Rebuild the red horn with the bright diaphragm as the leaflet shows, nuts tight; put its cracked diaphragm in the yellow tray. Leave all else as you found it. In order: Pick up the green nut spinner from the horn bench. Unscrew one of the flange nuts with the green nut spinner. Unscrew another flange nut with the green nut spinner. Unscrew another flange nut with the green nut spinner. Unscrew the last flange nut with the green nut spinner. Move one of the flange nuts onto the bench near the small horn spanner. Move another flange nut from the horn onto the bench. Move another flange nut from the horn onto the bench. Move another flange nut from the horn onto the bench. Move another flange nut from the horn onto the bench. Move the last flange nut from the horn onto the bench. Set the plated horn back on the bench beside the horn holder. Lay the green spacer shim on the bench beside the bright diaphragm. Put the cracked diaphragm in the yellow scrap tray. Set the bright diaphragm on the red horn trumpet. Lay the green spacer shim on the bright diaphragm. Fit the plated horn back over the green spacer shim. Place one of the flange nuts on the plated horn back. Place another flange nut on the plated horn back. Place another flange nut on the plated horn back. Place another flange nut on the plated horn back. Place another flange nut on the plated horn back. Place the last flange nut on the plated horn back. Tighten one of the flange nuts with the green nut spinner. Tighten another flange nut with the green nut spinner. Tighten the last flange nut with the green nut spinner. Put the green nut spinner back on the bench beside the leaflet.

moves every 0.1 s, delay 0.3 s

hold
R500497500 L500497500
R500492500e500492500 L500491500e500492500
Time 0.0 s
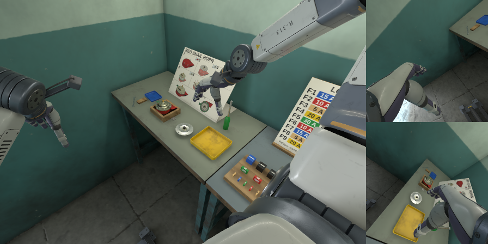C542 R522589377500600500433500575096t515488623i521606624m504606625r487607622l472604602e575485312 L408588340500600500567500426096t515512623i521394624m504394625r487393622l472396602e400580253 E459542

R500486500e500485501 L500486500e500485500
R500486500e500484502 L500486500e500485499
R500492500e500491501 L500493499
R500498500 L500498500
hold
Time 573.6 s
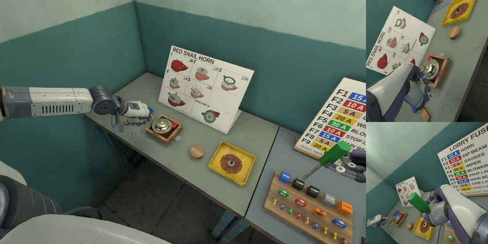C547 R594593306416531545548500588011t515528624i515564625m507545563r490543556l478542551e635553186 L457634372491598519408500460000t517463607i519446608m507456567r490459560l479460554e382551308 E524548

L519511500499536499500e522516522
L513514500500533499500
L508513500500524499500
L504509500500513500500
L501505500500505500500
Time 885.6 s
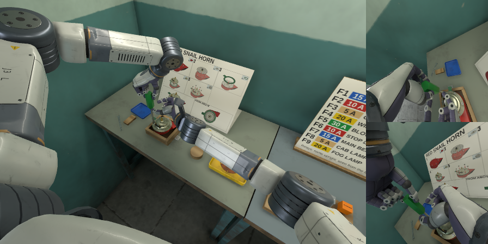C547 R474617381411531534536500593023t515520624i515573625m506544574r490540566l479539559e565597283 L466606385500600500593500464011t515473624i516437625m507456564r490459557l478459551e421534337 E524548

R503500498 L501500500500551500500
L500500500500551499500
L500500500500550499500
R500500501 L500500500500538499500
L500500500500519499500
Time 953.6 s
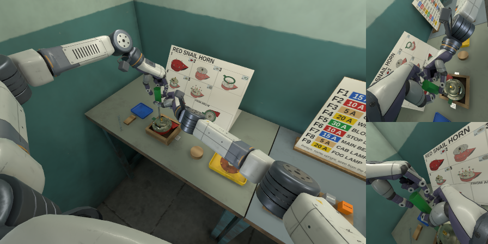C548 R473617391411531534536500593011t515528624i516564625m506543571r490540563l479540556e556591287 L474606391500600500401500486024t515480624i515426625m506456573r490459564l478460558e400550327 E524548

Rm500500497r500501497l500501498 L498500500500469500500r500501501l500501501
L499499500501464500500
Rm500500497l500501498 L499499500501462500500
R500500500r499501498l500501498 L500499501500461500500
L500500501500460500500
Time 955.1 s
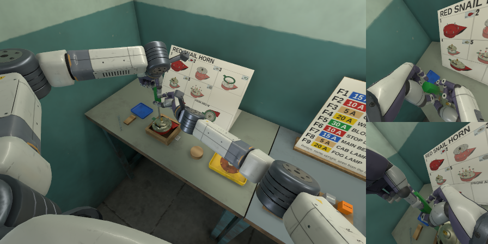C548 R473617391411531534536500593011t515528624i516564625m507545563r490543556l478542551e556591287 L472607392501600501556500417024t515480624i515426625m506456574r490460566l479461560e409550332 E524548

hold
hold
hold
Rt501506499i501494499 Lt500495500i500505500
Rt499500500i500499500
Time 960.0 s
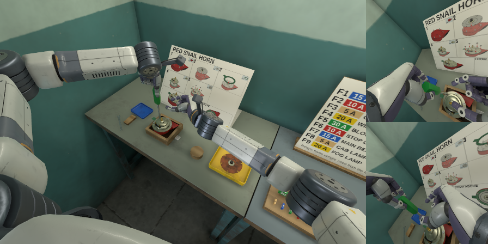C547 R488617385411531535536500593022t515521624i516573626m507544574r490540566l478539559e573594283 L472606393500600500520500402013t517476624i515440626m507455562r490457556l478458551e404549329 E524548

L499501500500497500500
L500501500500490500500
L501500500500487500500
L501500500500488500500
L500498500500492500500
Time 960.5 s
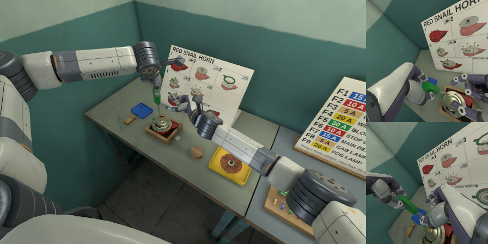C547 R488617385411531534536500593022t515521624i516573626m507544574r490540566l478539559e573594283 L472606393500600500520500402013t517476624i517440626m507455562r490457556l478458551e403550329 E524548

L499495500500496500500
L499492501e500495501
Re501498501 L500490500t503481495e500493500
L501491500
L501494499
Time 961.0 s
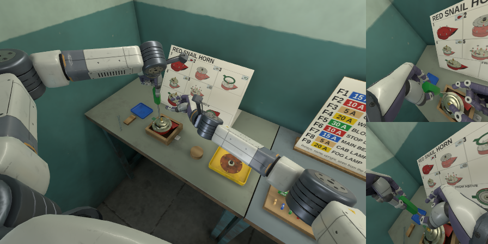C548 R487617385411531534536500593022t515521624i516573626m507544574r490540566l478539559e573594283 L472606392500600500536500407013t514476624i518441626m507455562r490457556l478458551e407550331 E524548

R500500500
Lt504481495
hold
L500500501500499500500
L501497505500496500500
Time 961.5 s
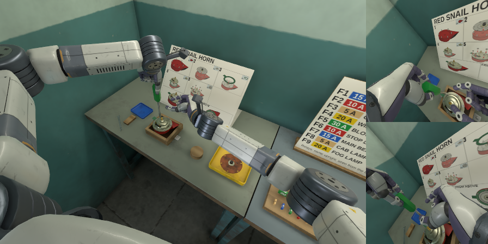C548 R488617385411531535536500593022t515521624i516573626m507544574r490540566l478539559e573593283 L472602392500600500536500407013t514476624i518441626m507455562r490457556l478458551e407548331 E524548

L504495509500493499500t504480495
L509496507500490499500
R502500500 L512498504500488500500
R510500499500501500500 L514500500500486500500
R520500498 L514500497500486500500
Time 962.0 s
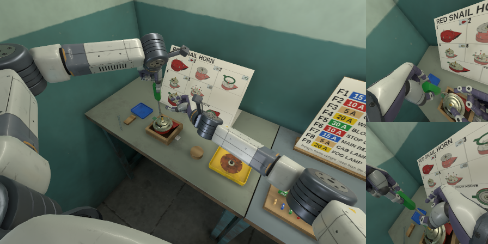C548 R487617385411531534536500593022t515521624i516573626m507544574r490540566l478539559e573593283 L473601394501600500541500409013t515476624i518441626m507455562r490457556l478458551e409547332 E524548

R525500497500501500500 L513502494500486500500t505480494
R524500497 L512502492500486500500
R515500498 L508503492500489500500
L504503494500493500500
hold
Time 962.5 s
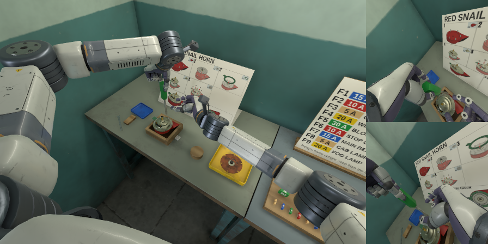C548 R494617385412531536537500593022t515521624i516573626m507544574r490540566l478539559e578593281 L479601394501600500561499421013t516476624i518441626m507455562r490457556l478458551e419548337 E524548

L500501499
R500500500
hold
hold
L499501499499503502500
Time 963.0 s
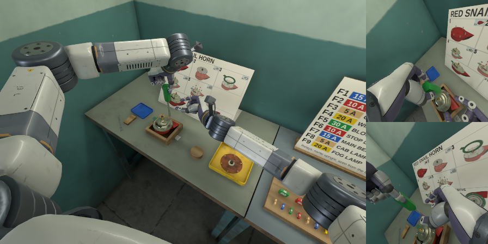C548 R498617384412531536537500593022t515521624i516573626m507544574r490540566l478539559e582593280 L482603392501600500570500429013t518476624i518441626m507455562r490457556l478458551e423549339 E524548

L499503498498507503500e499496499
hold
hold
hold
hold
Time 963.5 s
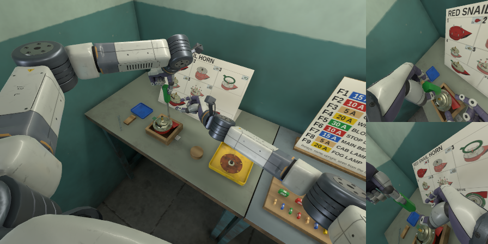C548 R498617384412531536537500593022t515521624i516573626m507544574r490540566l478539559e581593280 L482603391499600499567500425013t518476624i518441626m507455562r490457556l478458551e423549339 E524548

L500500501
L500501501
L500503500
hold
hold
hold
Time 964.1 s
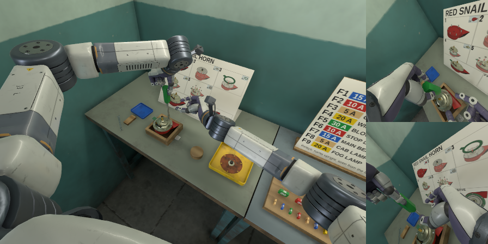C548 R498617384412531536538500593022t515521624i516573626m507544574r490540566l478539559e581593280 L482604391498600499565500424013t518476624i518441626m507455562r490457556l478458551e423548339 E524548

L499499500
hold
hold
L500500499
hold
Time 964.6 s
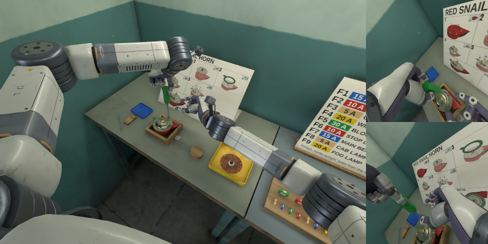C548 R498617384412531536538500593022t515521624i516573626m507544574r490540566l478539559e581593280 L481604391498600499565500424013t518476624i518441626m507455562r490457556l478458551e423549339 E524548

hold
L500500500
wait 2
L500501500
L500502500
L500503500
hold
L500501500
hold
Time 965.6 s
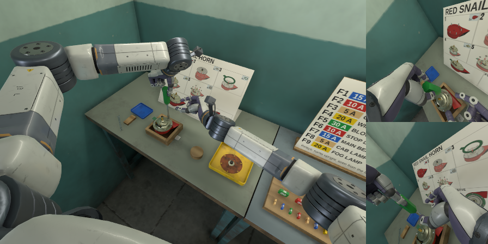C548 R498617384412531536538500593022t515521624i516573626m507544574r490540566l478539559e581593280 L481605391498600499565500424013t518476624i518441626m507455562r490457556l478458551e423549339 E524548

hold
L501500500500510500500t502482496i501518493
L501501501500522500500
L501501501500536499500t502484496i501516494
L501500501500546499500t502484496i501515494e463498484
L501500501500551499500
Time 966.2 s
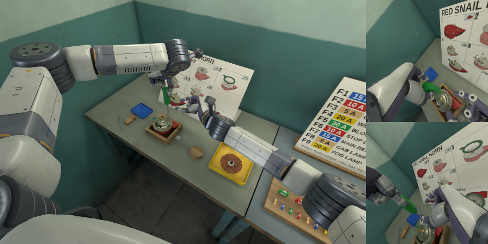C548 R498617384412531536538500593022t515521624i516573626m507544574r490540566l478539559e581593280 L482606391498600499558500418013t518476624i517441626m507455562r490457556l478458551e422549338 E524548

L502501501500553499500t501485497i502515495
R497500502 L503501500500550498500i502514495
R493500504e496500502 L503501500500548498500t500486497e480496487
R488500505e490498506 L502500500500545499500
R486500506 L502500500500542499500
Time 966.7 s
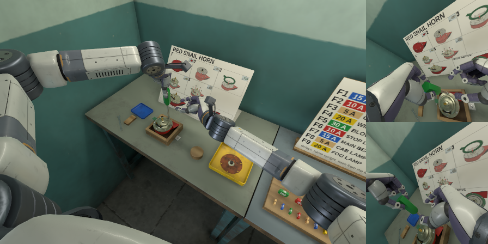C547 R498617384412531536538500593022t515521624i516573626m507544574r490540566l478539559e581594280 L483607392498600499479499402014t518476625i516440626m507455562r490457556l478458551e406550331 E524548

R484499507 L502501500500540499500
R483500507 L502501500500540499500t499486497
R482500507 L502500499500541499500e511514507
R484500507 L502500498500543500500e518520511
R487501506 L501501498500548500500
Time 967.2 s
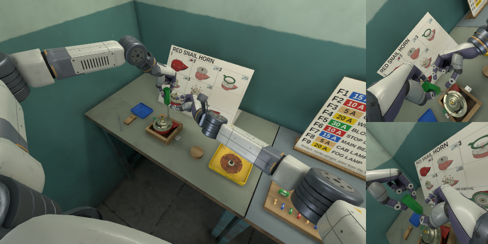C547 R491617387412531536537500593022t515521624i516573626m507544574r490540566l478539559e576592283 L484606392499600500417499444014t518476625i516440626m507455562r490457556l478458551e400549327 E524548

R491501504 L501501497500552500500
L501500497500553500500
L501500497500554500500e551501522
L501501498500554500500t499486497e556495520
L500500498500544500500
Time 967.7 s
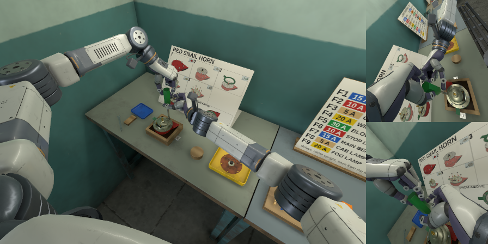C547 R484618390412531536537500593022t515521624i516573626m507544574r490540566l478539559e567592285 L485607390500600500402500522014t517476625i516440626m507455562r490457556l478458551e411557333 E524548

L500500499500524501500
hold
L498500500
hold
Rt500504500i499494499 Lt499489497i502512496
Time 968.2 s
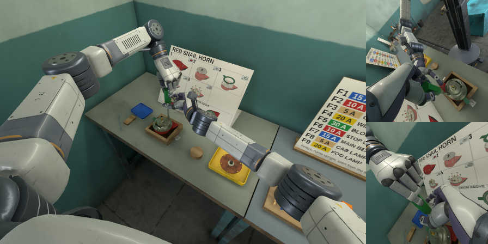C548 R484617390412531536538500593022t515521624i516573626m507544574r490540566l478539559e566592285 L485607389501600500439501579013t516476625i515440626m507455562r490457556l478458551e433556341 E524548

Lt500496499i501505499
Rt500504501 Lt500501500i500499500
Rt500503500i500496500 Lt501503500i500497500
Rt500504500 Lt500504500i499495500
Rt500505500i500496501 Lt500509500i500485499m500500502r500500503l500501501
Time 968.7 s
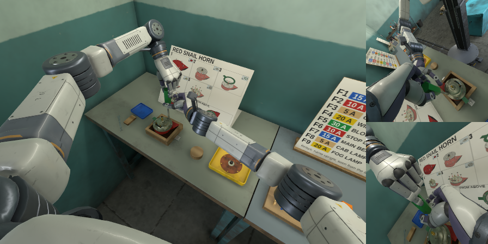C548 R484617390412531536538500593017t515524624i515568625m507544574r490540566l478539559e567592285 L484607389500600500439500579015t516477624i516440626m507455562r490457556l478458551e433556341 E524548

Ri500502500 Lt499504500i499488499m500502507r500502506l501502505
Rt500503499i501496499 Lt499499500i500493500m500501506r500501504l500501504
Rt501507498i502490497m500500498r500500498l501500498 Li500499500m500500506r500503504l500501503
Rt501511497i502485496m500500497r500500497 Lm500500506r500502504l501502503
Rt501511497i502488497m500500497r500500497l501500497 Ll501502503
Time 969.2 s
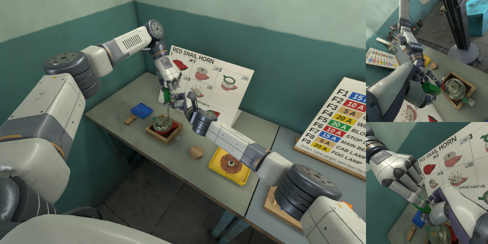C548 R484617390412531536538500593012t515528625i515567626m507544574r490540566l478539559e567592285 L484607389500600500439500579028t516484624i515426625m507456567r490458560l479460554e433556341 E524548

Rt501513497i501488497m500500497r500500497
Rm500500497r500500497l500500498 L500500500500499500500r500499502l500500501
Rm500500497r500500497l500500498 L500500500500492500500l500499501
Rm500500497r500500497l500501498 L499500501500481500500e478499495
L498501501500465500500l500499501
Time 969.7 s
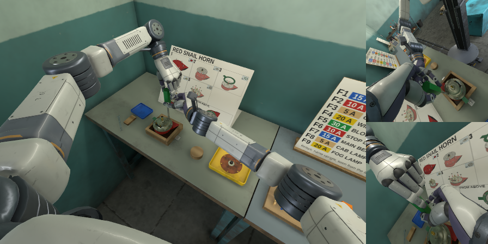C548 R484617390412531536538500593011t515528624i515564625m507544570r490540562l479539556e567592285 L484607389500600500439500579025t515481624i515426625m507456574r490460565l479462558e433556341 E524548

R499500501m500500497r500501497l500501498 L497500501500452500500l500500501
L497499501500444499500e443496477
Ri502487496m500500497l500501498 L498500501501443499500
R500500500m500501498r499501499 L499500501501447499500
L500499501501453499500
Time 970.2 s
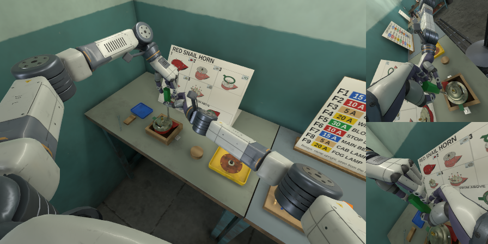C548 R484617390412531536538500593011t515528624i515564625m507544565r490541558l479541553e567592285 L484606390499600500407499535025t515481624i515426625m507456574r490459566l479461559e419556337 E524548

L500499501500456499500
Rr500502499 L500500501500458499500
L499500501500459499500
L499500500500458500500
L500500501500457500500
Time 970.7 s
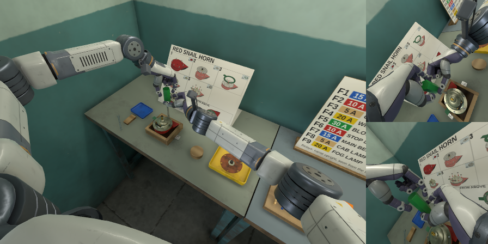C548 R484616390412531536537500593011t515528624i515564625m507545563r490542556l478541551e567591286 L483606390500600500413500451025t515481624i515426625m507456574r490459566l479461560e401552327 E524548

R500500500 L501499501501455500500
L500499501500451500500
L500500501500446500500e529497519
L500500501500443500500
L500500501500443501500
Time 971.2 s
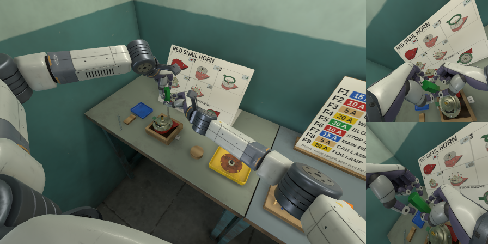C548 R484616390412531536538500593011t515528624i515564625m507545563r490543556l478541551e567592286 L483606391500600500470500404025t515481624i515426625m507456574r490459566l479461560e401550327 E524548

L500500500500442501500
L499500500499442501500e550503519
L499501499499442501500e551497516
Re500499499 L500501499499443501500e549484512
L500501498499443501500e550476509
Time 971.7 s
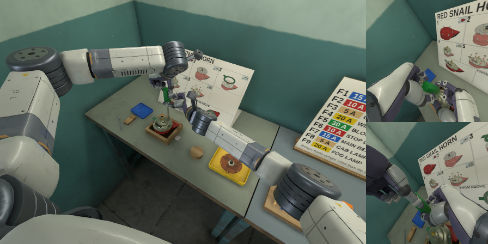C547 R484617390412531536538500593011t515528624i515564625m507545563r490543556l478541551e566592286 L483606391501600501564500424025t515481624i515426625m507456574r490459566l479461560e419551337 E524548

L500499499499445500500e544477505
L500498500500463500500
Le513493501
hold
L500499500500500500500
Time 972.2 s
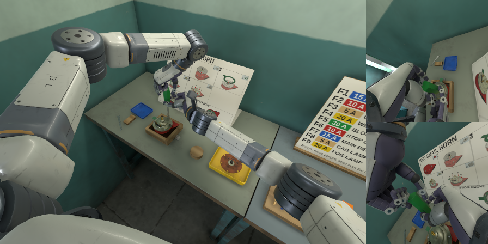C548 R484617390412531536538500593011t515528624i515564625m507545563r490543556l478541551e566592286 L482606390500600500599500511025t515481624i515426625m507456574r490459566l479461560e443544343 E524548

hold
L501500500
hold
Rt501510497i502490497 Lt500495500i500505500
Rt500504499i500496499
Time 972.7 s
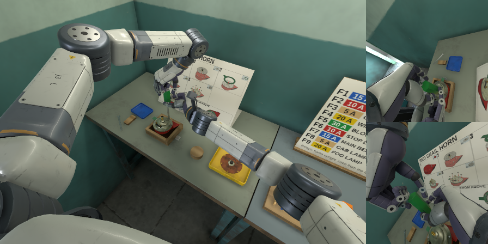C547 R484617390412531536538500593011t515528624i515564625m507545563r490543556l478541551e566592286 L483606390500600500599500517025t515481624i515426625m507456574r490459566l479461560e447542343 E524548

Rt500499500i500501500 Lt500495500i500505500
Rt500497500i500503500 Lt500495500i500505500
Rt500495500i500505500 Lt500496500i500505500
Rt500493500i500508500m500499505r500499502l500499503 Lt500495500i500505500
Rt500496500i500506500m500498507r500498506 Lt500495500i500505500
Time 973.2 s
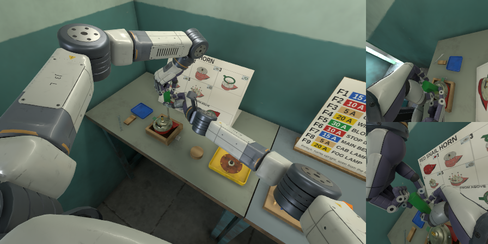C548 R484617390412531536537500593014t515527625i515565625m507545563r490543556l478541551e566592286 L483606390500600500599500517017t515476625i515431625m507456574r490459566l479461560e446542343 E524548

Ri500503500m499498508r500499504l501498504 Lt500496499i500504499r500500499
Rm499500506r500497504l501499504 Lt500492497i501509497m500500498r500500497l500499498
Rr500498504l501499504 Lt501487496i502513496m500500497l501500497
Rl500500504 Lm500500497r500500497l501499497
Rm500500502l500500502 Lt501487497m500500497r500500497l501499497
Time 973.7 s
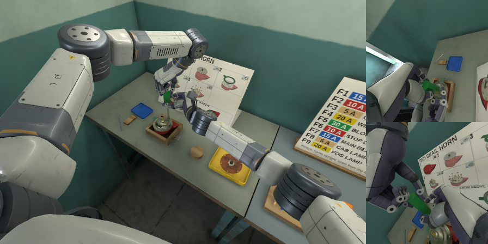C547 R484617390412531536538500593022t515521624i515573625m506543571r490541561l479540555e566592286 L483606390500600500599500517012t515472625i515435626m507456574r490459566l479461559e446542343 E524548

Rr500500502l500500501 Lm500500497
Rr500501501 Lm500500497r500500497l500500498
Rr500501501 L500500500500501500500m500500497r500500497l500500498
L500500500500509500500e497491499
Rr500500501 L500500500500519500500m500500497r500499497l500499498
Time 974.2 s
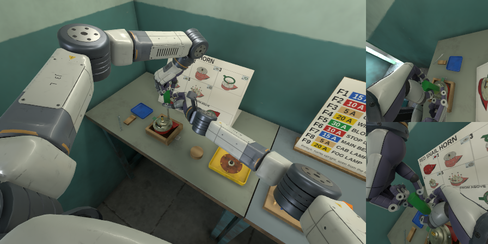C548 R484617390412531536538500593022t515520624i515573625m506543574r490539565l479539559e566592286 L483607390500600500599500517011t515472624i515436625m507456569r490459561l479460555e446542343 E524548

L500500500500534500500e481486497
L500500501500548500500m500500497l500499498
L500500501500555500500m499499498r499499499
L500500500500557500500
R500500500 L500500500500556500500
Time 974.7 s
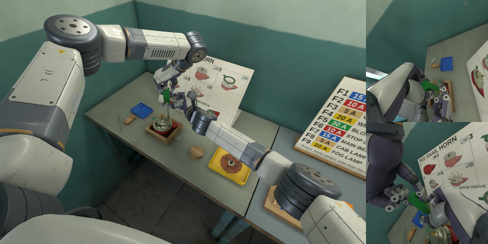C548 R484617390412531536537500593022t515520624i515573625m506543574r490540566l479539559e566592286 L483606391500600500598500481011t515472624i515436625m507456565r491459557l479459552e442538342 E524548

L501500500499556500500e453498484
L502500500499556500500
L501500500500557500500e456504480
L500500500500554499500
L500500500500551499500
